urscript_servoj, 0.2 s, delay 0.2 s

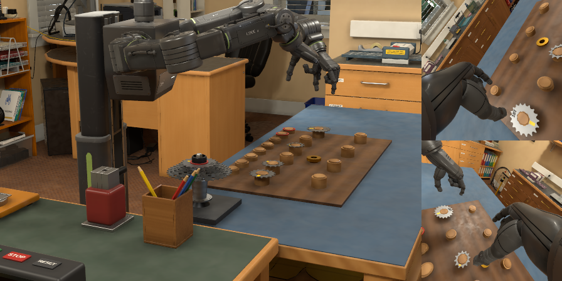R joints 100 49 -85 96 94 -62 32, 572 -134 243, -11 27 -96, 93 38 0, 52, tips 12 -5 104, 12 82 105, 5 37 62, -8 34 55, -18 32 50. L joints 109 31 -111 84 99 -45 16, 618 74 171, -1 -1 -100, -79 61 0, 35, tips 12 -7 104, 13 -73 105, 5 -36 62, -8 -34 55, -18 -33 50. Torso joints 705. Base. Camera 750 -2003 557, -23 94 -26, 97 23 -1
servoj([1.7414, 0.8471, -1.4768, 1.6679, 1.6456, -1.0784, 0.5657]) # right
rq_move(91) # right
set_thumb([0.012, -0.005, 0.104]) # right
set_index([0.012, 0.082, 0.105]) # right
set_middle([0.005, 0.037, 0.062]) # right
set_ring([-0.008, 0.034, 0.055]) # right
set_little([-0.018, 0.032, 0.050]) # right
servoj([1.9016, 0.5396, -1.9362, 1.4670, 1.7211, -0.7857, 0.2752]) # left
rq_move(143) # left
set_thumb([0.012, -0.007, 0.104]) # left
set_index([0.013, -0.073, 0.105]) # left
set_middle([0.005, -0.036, 0.062]) # left
set_ring([-0.008, -0.034, 0.055]) # left
set_little([-0.018, -0.033, 0.050]) # left
set_torso([0.705])
set_base([0.000, 0.000, 0.0000])

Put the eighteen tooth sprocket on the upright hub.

servoj([1.6806, 0.6843, -1.5780, 1.7389, 1.2949, -1.0067, 1.0668]) # right
rq_move(139) # right
set_thumb([0.013, 0.007, 0.104]) # right
set_index([0.012, 0.070, 0.105]) # right
set_middle([0.005, 0.037, 0.061]) # right
set_ring([-0.008, 0.034, 0.056]) # right
set_little([-0.017, 0.033, 0.049]) # right
servoj([1.7546, 0.6043, -1.8598, 1.3968, 1.8521, -0.7658, 0.0543]) # left
set_middle([0.005, -0.036, 0.063]) # left
set_little([-0.017, -0.033, 0.049]) # left
set_base([0.000, 0.000, 0.0004])
